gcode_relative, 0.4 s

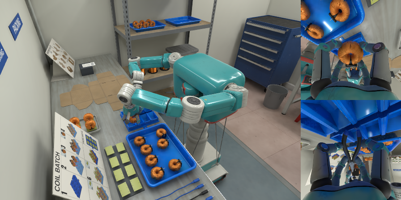R 475 -85 893, 39 59 -70, -28 80 52, 42, tips 0 -33 122, 38 0 123, 0 22 121, -19 0 121. L 537 36 949, -19 -28 -94, 96 15 -24, 56, tips 0 35 123, 36 0 123, 0 -34 123, -33 0 123. Base. Camera 795 757 1604, -37 -73 -58, -88 47 -2

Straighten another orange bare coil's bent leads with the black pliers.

T1 G91 G1 X0.0 Y0.0 Z0.0 A0.0 B0.0 C0.0 S26.6
T1 M100 (index) 0.0 1.0 1.0
T2 G91 G1 X2.7 Y-5.6 Z1.9 A-0.2 B0.7 C1.9 S40.7
